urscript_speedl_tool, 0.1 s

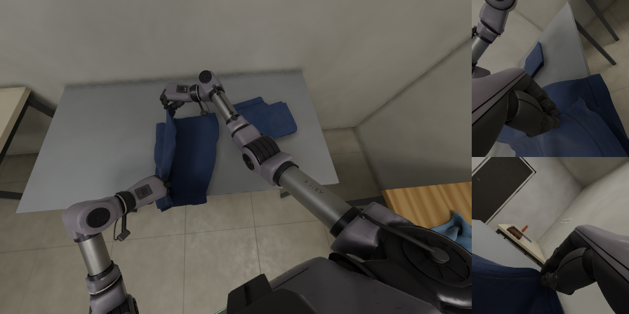R -291 542 442, -68 73 5, -73 -67 -7, 0, tips 14 38 125, 21 49 125, 5 49 126, -11 47 121, -28 48 110. L -267 590 97, -10 95 28, -88 5 -48, 0, tips 14 -38 125, 21 -52 126, 5 -52 128, -11 -47 122, -28 -48 109. Base. Head -25 69. Camera 726, 0 93 36, 100 0 0

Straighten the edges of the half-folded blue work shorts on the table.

speedl(in_tool([-0.004, -0.116, 0.014, 0.15, 0.01, 0.00]), a=5) # right
rq_move(254) # right
set_thumb([0.000, 0.000, 0.000]) # right
set_index([0.000, 0.000, 0.000]) # right
set_middle([0.000, 0.000, 0.000]) # right
set_ring([0.000, 0.000, 0.000]) # right
set_little([0.000, 0.000, 0.000]) # right
speedl(in_tool([0.038, -0.053, 0.058, 0.02, 0.09, 0.07]), a=5) # left
rq_move(255) # left
set_thumb([0.000, 0.000, 0.000]) # left
set_index([0.000, 0.000, 0.000]) # left
set_middle([0.000, 0.000, 0.000]) # left
set_ring([0.000, 0.000, 0.000]) # left
set_little([0.000, 0.000, 0.000]) # left
set_base([0.000, 0.000, 0.00])
set_head([0.00, 0.00])
